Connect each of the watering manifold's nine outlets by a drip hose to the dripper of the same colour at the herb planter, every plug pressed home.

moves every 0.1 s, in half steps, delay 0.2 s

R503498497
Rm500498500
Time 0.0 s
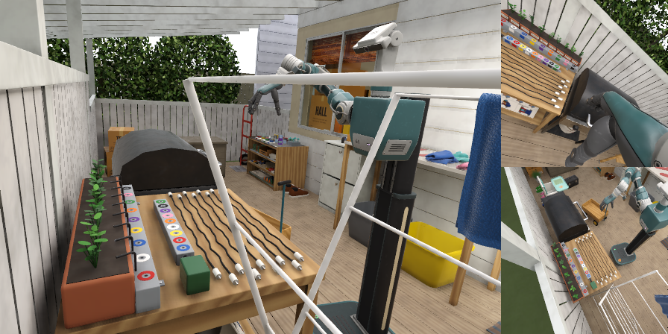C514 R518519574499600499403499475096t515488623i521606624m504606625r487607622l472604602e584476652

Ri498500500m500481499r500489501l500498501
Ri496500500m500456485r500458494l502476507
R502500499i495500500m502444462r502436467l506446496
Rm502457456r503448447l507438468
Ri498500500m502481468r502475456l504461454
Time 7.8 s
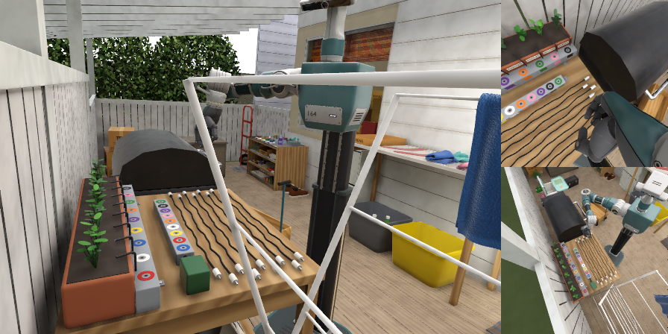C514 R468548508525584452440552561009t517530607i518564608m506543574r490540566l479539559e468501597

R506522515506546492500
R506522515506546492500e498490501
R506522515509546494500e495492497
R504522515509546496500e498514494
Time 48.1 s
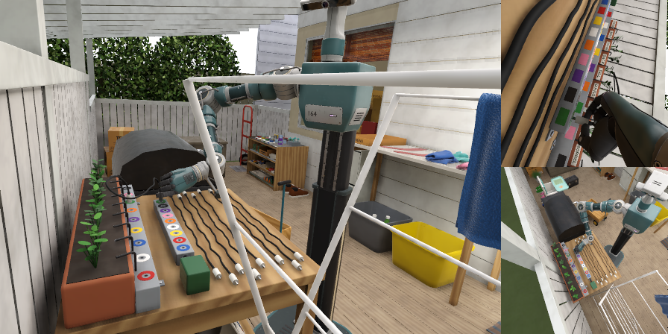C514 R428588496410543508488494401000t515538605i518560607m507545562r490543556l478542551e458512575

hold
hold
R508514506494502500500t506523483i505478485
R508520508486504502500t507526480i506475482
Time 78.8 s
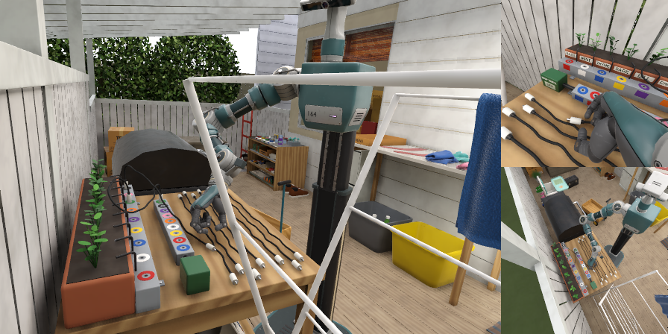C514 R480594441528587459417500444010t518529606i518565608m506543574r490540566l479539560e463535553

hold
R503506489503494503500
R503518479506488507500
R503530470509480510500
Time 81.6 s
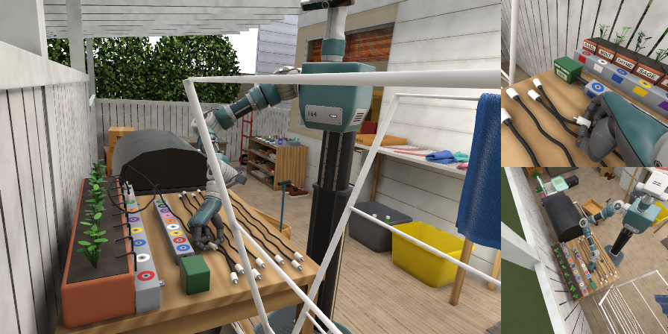C514 R481603435528592472429500430001t518535606i519558606m506543565r490541558l479540552e463535543

R501422510508490521500
R495422520512486530500
R489436530515484533500m500501499r500501499
R483450539515484533500
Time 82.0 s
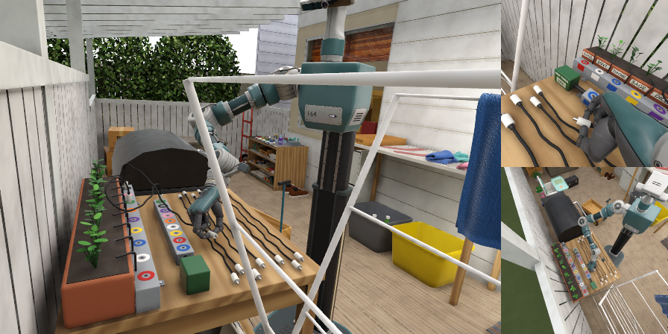C514 R480590436519595476432495426001t517535606i521557607m506544563r490542557l478542551e458527543

R483460544512484532500
R481466544512484532500
R482470542512484532500
R483474544514484531500e489466521
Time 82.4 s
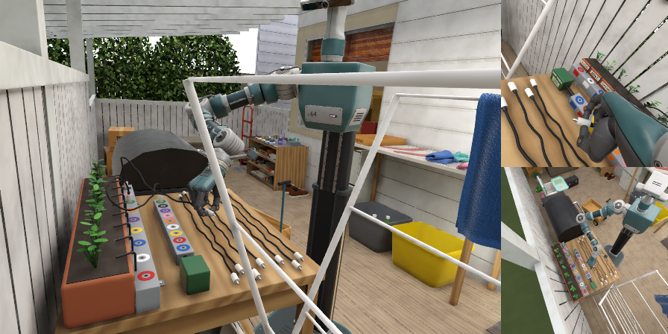C514 R475580445498599487443488418001t517535606i521557607m506545562r490542556l478542551e455520548

R483476544514484531500
R483476544513484534500
R483478544513486534500
R483480544512486532500
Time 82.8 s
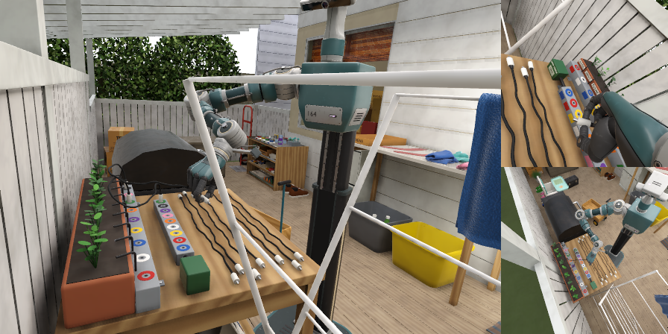C514 R470575455476597495457484411001t517535606i521557607m506545562r490542556l478542551e454514552

R482480542512484532500
R480480542513484534500
R478482543515484533500
R476482543514486531500
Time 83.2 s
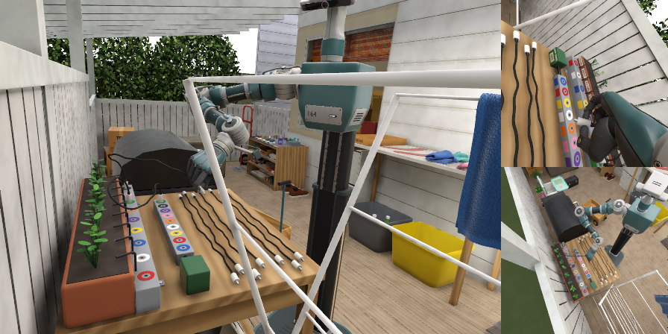C514 R464570464453589499471484406001t517535606i521557607m506545562r490542556l478542551e453511559

R474484544512486532500
R470486545512484532500
R467490546512484532500
R460494544512484532500e511474551
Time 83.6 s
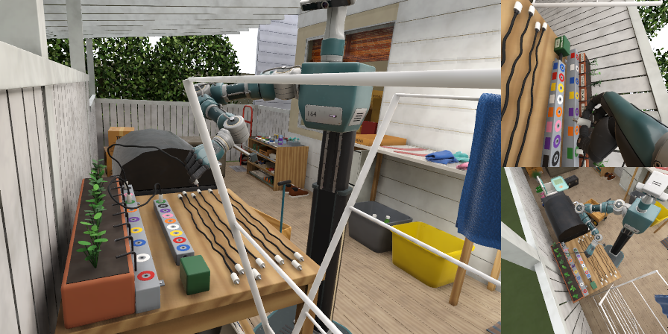C514 R458566474434575501485488402001t517535606i521557607m506545562r490542556l478542551e455507568

R451504542513484534500
R445516535512486532500
R448532530511488526500
R458542521507492517500
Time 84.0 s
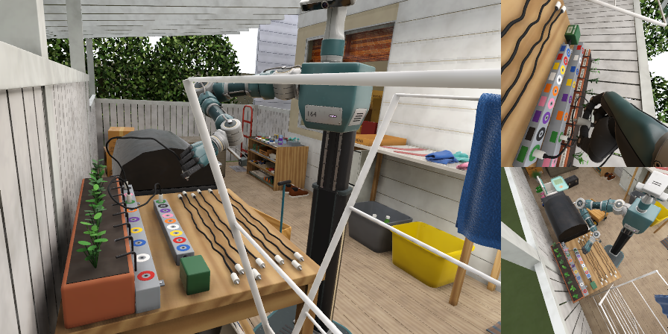C514 R447565483418557499498495400001t517535606i521557607m506545562r490542556l478542551e457503577

R476546510
R490536503501500502500
R499516498
R502502499
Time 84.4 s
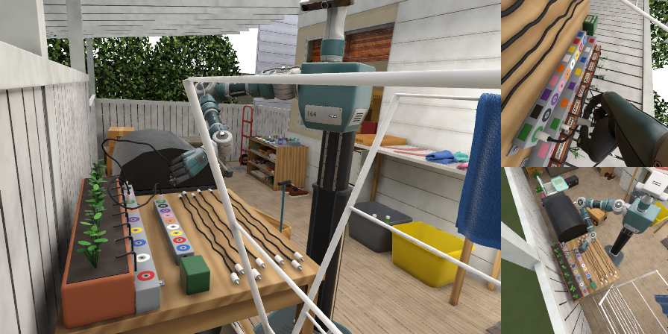C514 R439574486413548497503500400001t517535606i521557607m506545562r490542556l478542551e458505578

hold
hold
hold
hold
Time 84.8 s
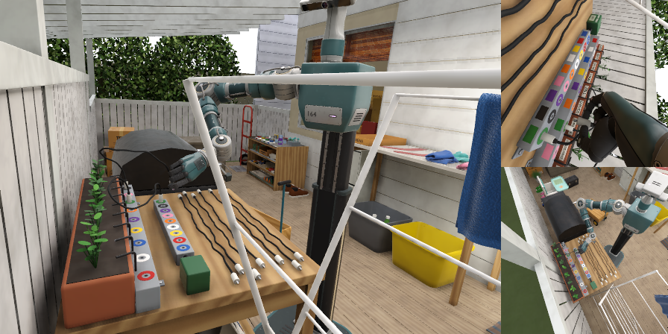C514 R439575486413548497503500400001t517535606i521557607m506545562r490542556l478542551e458506578

hold
hold
R504500499
R502512499501500502500
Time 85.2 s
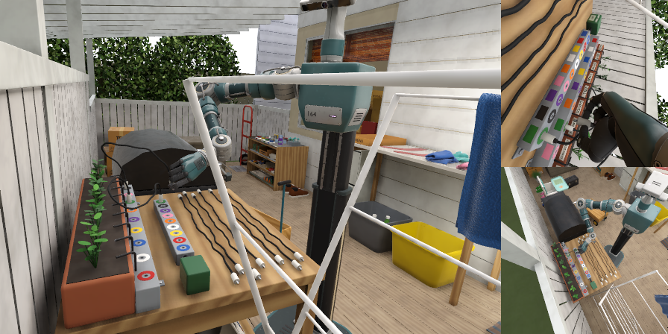C514 R439575486413548497503500400001t517535606i521557607m506545562r490542556l478542551e458506578

R499528498499500504500
R497542497498500507500
R495548495498498507500
R484542496498498507500t504514493r500501500
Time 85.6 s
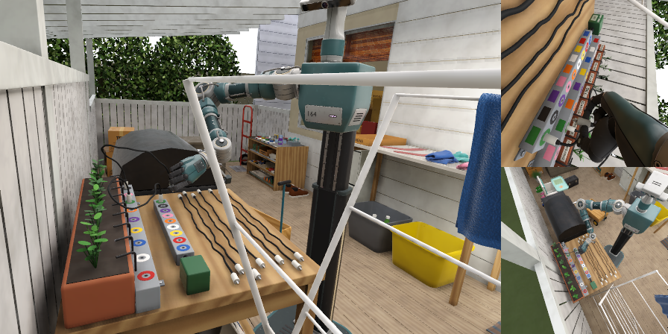C514 R438579486412547497503499400001t517535606i521557607m506545562r490542556l478542551e457509575

R474528496498500507500e498512484
R473514499e497502488
R477504498499500502500
hold
